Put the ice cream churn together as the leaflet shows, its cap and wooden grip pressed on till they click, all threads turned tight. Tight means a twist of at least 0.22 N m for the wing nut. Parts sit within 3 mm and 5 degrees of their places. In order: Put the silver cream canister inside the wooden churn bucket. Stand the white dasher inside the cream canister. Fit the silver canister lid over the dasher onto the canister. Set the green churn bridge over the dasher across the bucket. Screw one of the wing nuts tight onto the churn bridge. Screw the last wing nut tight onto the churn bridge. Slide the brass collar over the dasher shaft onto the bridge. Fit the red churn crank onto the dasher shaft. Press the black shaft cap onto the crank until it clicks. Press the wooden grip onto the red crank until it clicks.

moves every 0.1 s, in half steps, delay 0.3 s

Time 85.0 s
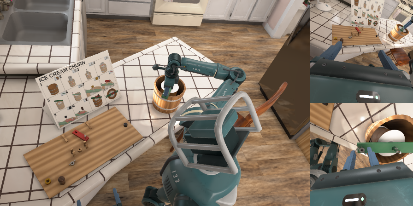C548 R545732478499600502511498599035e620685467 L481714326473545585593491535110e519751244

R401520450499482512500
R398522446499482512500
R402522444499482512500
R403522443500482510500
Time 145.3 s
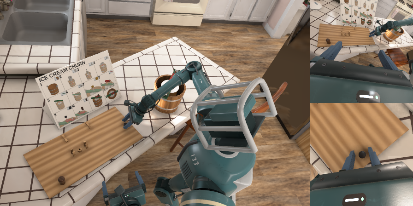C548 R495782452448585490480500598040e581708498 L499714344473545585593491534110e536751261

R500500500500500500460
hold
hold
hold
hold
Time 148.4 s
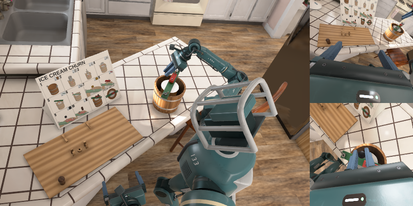C548 R548719502447584490482500598021e641707483 L499714344473545585593491534110e536751261

R508528503
R502524501501500498500
R500518500
R500510500
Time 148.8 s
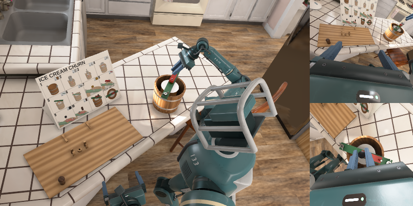C548 R555721504447584490482500598021e645708480 L499714344473545585593491534110e536751261

R500506500
hold
R500502500
hold
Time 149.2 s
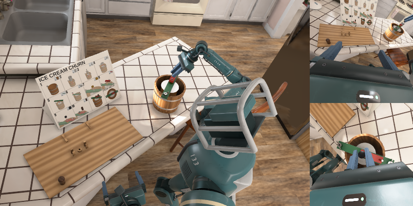C548 R555725504447585490482500598021e646709479 L499714344473545585593491534110e536751261

hold
R497508500
R496518502
R497520500498500499500
R500518500
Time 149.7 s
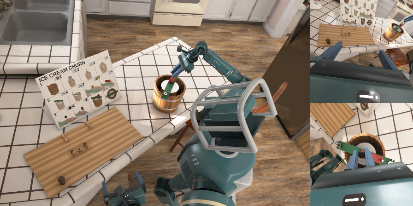C548 R555725504447585490482500598021e646709479 L499714344473545585593491534110e536751261

R499516502
R500516500
R500516500
R500512500
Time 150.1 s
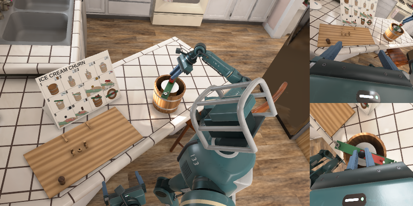C548 R555729504448585490482501598021e646709478 L499714344473545585593491534110e536751261

R500508500
hold
hold
R500506500e501508498
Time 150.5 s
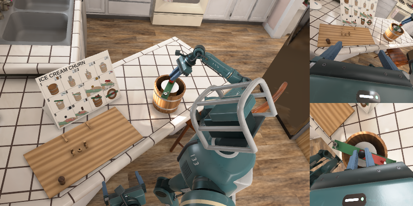C548 R555732504448585490482501598021e647709478 L499714344473545585593491534110e536751261

R500512500
R500516500
R500520500
hold
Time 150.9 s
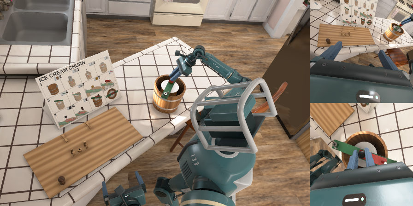C548 R555732504447584490482500598021e647710478 L499714343473545585593491534110e536751261

hold
hold
R499512502
R499504502
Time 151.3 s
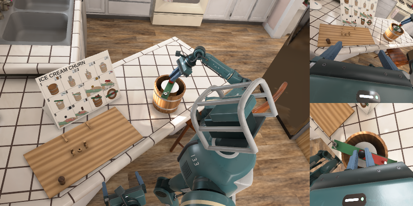C548 R555733504447584490482500598021e647710477 L499714343473545585593491534110e537751261

R500498500
R500492500
R500488500
hold
hold
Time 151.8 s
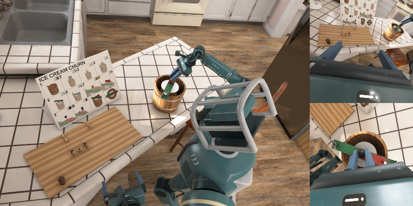C548 R555732504448585490482501598021e647709478 L499714344473545585593491534110e536751261

R500496500
hold
hold
hold
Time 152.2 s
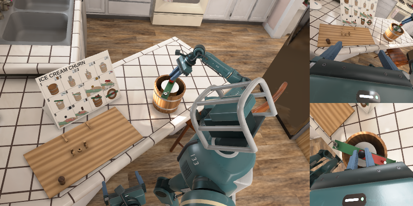C548 R555731504448585490482501598021e647709478 L499714344473545585593491534110e536751261

R500502500
R500506500
R501506498
R501504498
hold
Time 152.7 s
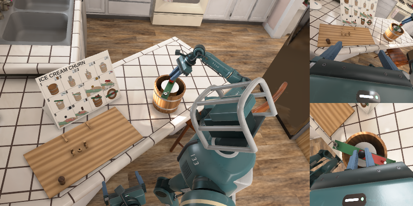C548 R554732504448585490482501598021e647709478 L499714344473545585593491534110e536751261

hold
hold
R500500500500500500519
hold
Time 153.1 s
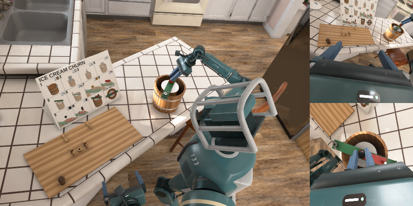C548 R554732504448585490482501598021e647709478 L499714344473545585593491534110e536751261

hold
hold
hold
hold
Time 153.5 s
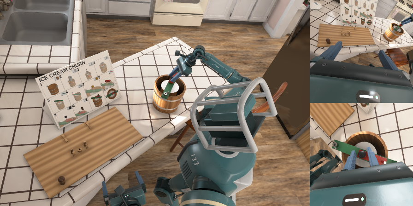C548 R555732504448585490482501598040e647709478 L499714344473545585593491534110e536751261

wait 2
R500486500
R498470499500500500510
R493458493e486498512
R484454481500498500500e480498518
R466470462e479492520
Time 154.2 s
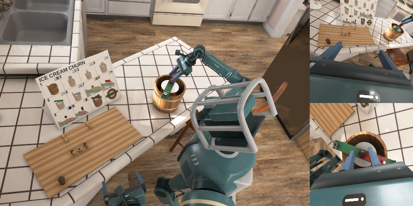C548 R554729504448585490482501598044e646708478 L499714344473545585593491534110e536751261

R448496442500496500500e479492520
R435512428499496502500e472492522
R430518422500496503500e465492526
R429520419500496503500
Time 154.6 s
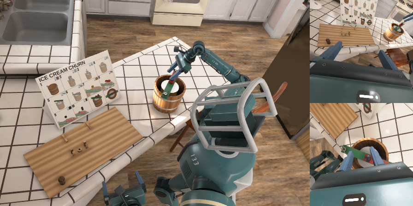C548 R547723496448585489480501598050e642707482 L499714344473545585593491534110e536751261

R429520419499494502500
R429520419499494502500
R427520420499496502500
R427520420499496502500
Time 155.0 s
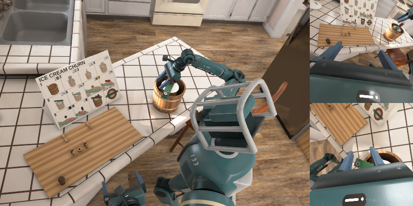C548 R532727479447584487477500597050e633704489 L499714344473545585593491534110e536751261

R429520419500494503500
R429520419499494504500
R428520421
R428520421499496502500e387490509
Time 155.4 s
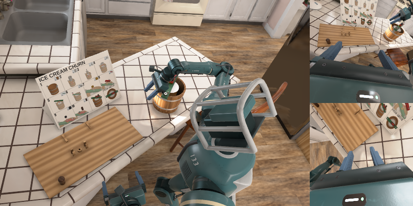C548 R516732462447584485473500596050e614701496 L499714344473545585593491534110e536751261

R429520419499494502500e385484500
R428518421e383492494
R428518421500496503500e382496481
R428520421500496503500
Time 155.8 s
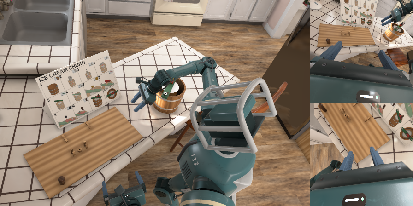C548 R501736444447583483470501595050e590698499 L499714344473545585593491534110e536750261

R428518421500496503500
R428520421499496502500
R428520421499494502500
R427520423500494503500
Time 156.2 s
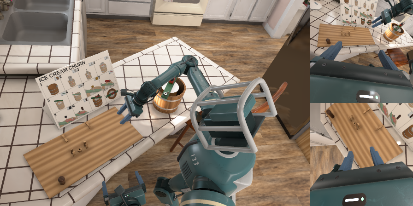C548 R486741426446582481467500594050e565698493 L499714344473545585593491534110e536751261

R427518423500496503500e414506438
R427518423498496503500e422504434
R427518423498496503500
R427520423500496503500
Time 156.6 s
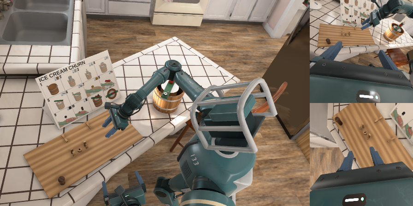C548 R470745409446582479463500593050e544700481 L499714344473545585593491534110e536751261

R428520421500496503500
R427518423500496503500
R426518424500496503500
R427518423499494502500
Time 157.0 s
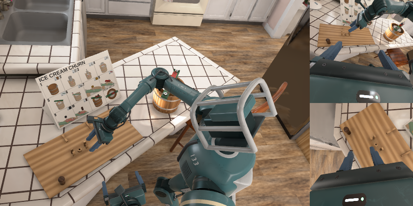C548 R455750391446581476460500592050e530703464 L499714344473545585593491534110e536751261

R429520424499496502500
R433522432500496503500
R442524443500496503500
R460530463
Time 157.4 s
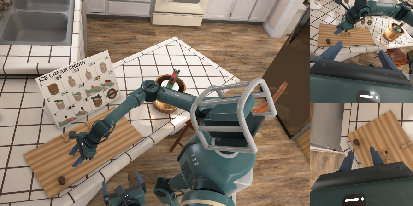C548 R440754373446580474457501590050e520706443 L499714344473545585593491534110e536751261

R477536481
R486536495
R493532500
R497524500
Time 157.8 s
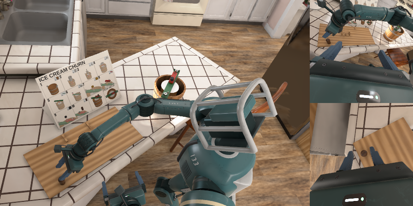C548 R432760364446580473455500589050e518711427 L499714344473545585593491534110e536751261

R499518502
hold
hold
hold
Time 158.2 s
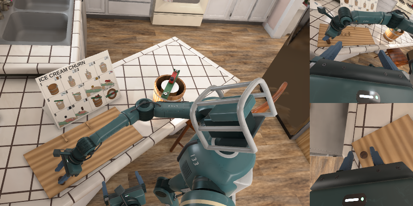C548 R431766363446580473455500590050e518714426 L499714344473545585593491534110e536751261

R499510502499500502500
R498522503
R499536504
R499540502
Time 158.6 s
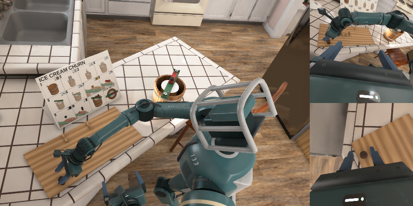C548 R431767363446579473455500589050e518714426 L499714344473545585593491534110e536751261

R500538500
R501530498
R500522500
R500516500
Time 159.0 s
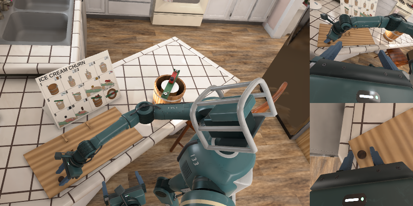C548 R430775364446579473455500589050e519718424 L499714344473545585593491534110e536751261

hold
R500502500
hold
R500500500500500500460
